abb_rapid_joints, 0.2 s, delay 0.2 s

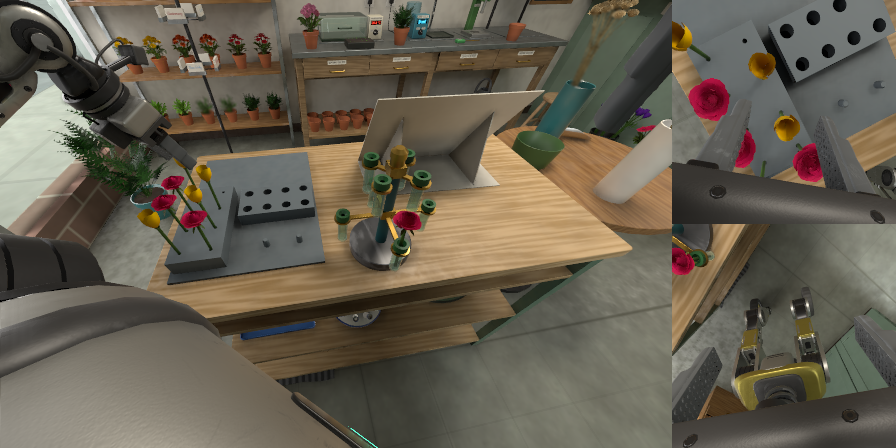R joints 144 30 -104 101 -42 97 -112, 327 -96 422, 0 0 -100, 0 -100 0, 110. L joints 123 115 -99 120 -93 94 6, 300 494 234, 37 0 -93, 1 -100 0, 53. Torso joints 473. Base. Head 30 48. Camera 108 39 484, 58 33 -74, 50 -87 0
T_ROB_R: MoveAbsJ [144.4,30.2,-103.5,101.0,-41.8,97.0,-111.8], vmax, fine, tool0;
T_ROB_R: g_MoveTo 110.0;
T_ROB_L: MoveAbsJ [122.8,114.7,-98.7,120.0,-93.5,93.7,6.1], vmax, fine, tool0;
T_ROB_L: g_MoveTo 53.2;
Set_torso [472.7];
Set_base [0.0,0.0,0.0];
Set_head [30.0,48.0];

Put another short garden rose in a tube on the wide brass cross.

T_ROB_R: MoveAbsJ [144.5,30.2,-103.5,100.9,-41.7,97.1,-111.9], vmax, fine, tool0;
T_ROB_L: MoveAbsJ [122.1,121.8,-101.9,112.2,-100.1,85.9,0.0], vmax, fine, tool0;
Set_base [-0.1,0.0,0.0];
